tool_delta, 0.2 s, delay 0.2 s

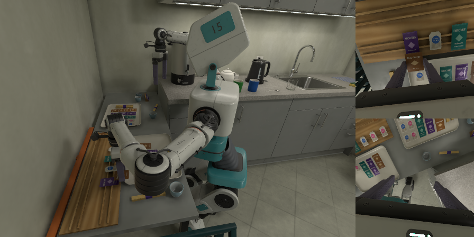R -95 319 1088, 0 100 0, 31 0 95, 128. L -217 594 567, 0 100 -1, -22 1 97, 53. Base. Camera 650, 2 48 88, 100 -5 0

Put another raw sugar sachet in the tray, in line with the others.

L446581499499500500497 B500500500
